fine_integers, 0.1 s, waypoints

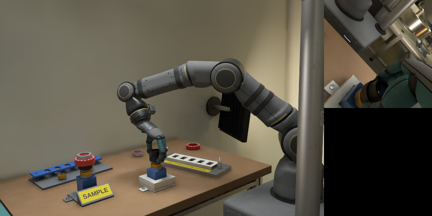R 369 266 92, 0 0 -100, -100 -2 0, 33, tips 12 16 104, 18 62 105, 3 62 105. Base. Camera -455 858 428, 78 -59 -18, -61 -79 -4
36866,26570,9173,22416,-21999,29,3289,1250,1624,10404,1772,6177,10541,334,6170,10482,0,0,0

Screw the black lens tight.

36889,26615,9207,17380,-26150,11,1844,1466,4281,9613,1676,4283,10045,349,5287,10294,8,0,0
